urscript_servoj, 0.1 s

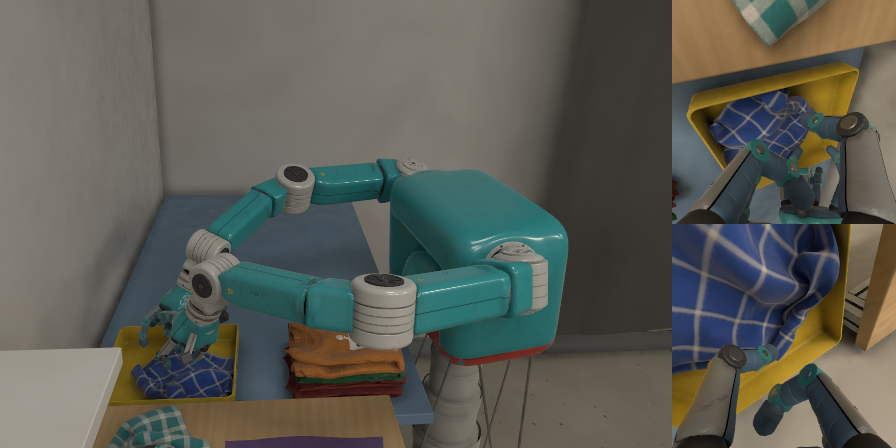R joints 98 15 -94 47 94 -46 41, 674 31 87, 48 28 -83, 83 17 53, 39, tips 0 -16 123, -17 0 79, 0 36 123, -98 0 106. L joints 94 46 -83 73 99 -59 -103, 633 144 130, 30 -29 -91, 84 54 11, 46, tips 0 29 123, -17 0 79, 0 -30 124, -98 0 106. Torso joints 353. Base. Camera 607 1088 786, -24 -89 -38, -97 24 4
servoj([1.7155, 0.2642, -1.6332, 0.8198, 1.6322, -0.8011, 0.7107]) # right
rq_move(176) # right
set_thumb([0.000, -0.016, 0.123]) # right
set_index([-0.017, 0.000, 0.079]) # right
set_middle([0.000, 0.036, 0.123]) # right
set_ring([-0.098, 0.000, 0.106]) # right
servoj([1.6335, 0.8030, -1.4520, 1.2727, 1.7357, -1.0370, -1.8031]) # left
rq_move(163) # left
set_thumb([0.000, 0.029, 0.123]) # left
set_index([-0.017, 0.000, 0.079]) # left
set_middle([0.000, -0.030, 0.124]) # left
set_ring([-0.098, 0.000, 0.106]) # left
set_torso([0.353])
set_base([0.000, 0.000, 0.0000])

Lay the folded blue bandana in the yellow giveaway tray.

servoj([1.7255, 0.3224, -1.6126, 0.8862, 1.6617, -0.8393, 0.7900]) # right
rq_move(177) # right
set_index([-0.017, 0.000, 0.080]) # right
servoj([1.6309, 0.7818, -1.4573, 1.2593, 1.7202, -1.0196, -1.7561]) # left
set_thumb([0.000, 0.030, 0.123]) # left
set_middle([0.000, -0.029, 0.124]) # left
set_base([0.000, 0.000, -0.0001])
